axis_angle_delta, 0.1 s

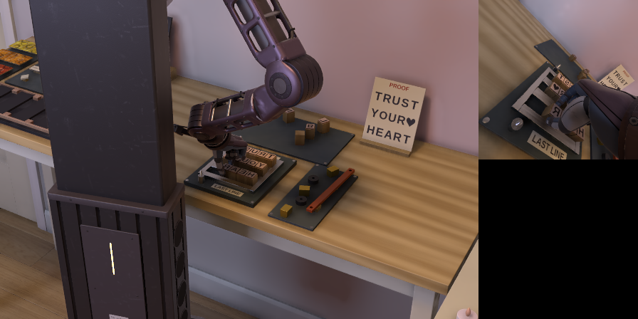R 123 -171 861, 2 -2 -100, 96 -29 2, 10, tips 14 24 104, 14 55 105, 6 38 53, -9 36 47, -18 35 43. Base. Camera -1359 -616 1858, 81 23 -53, 27 -96 -1

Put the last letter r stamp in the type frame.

position: 0.0 0.0 0.0; gripper: 1.3; thumb: 0.0 -0.3 0.0; index: 0.0 0.3 0.0; middle: 0.0 0.0 0.1; ring: 0.0 0.0 0.0; little: 0.0 0.0 0.0
base: 0.0 0.0 0.0
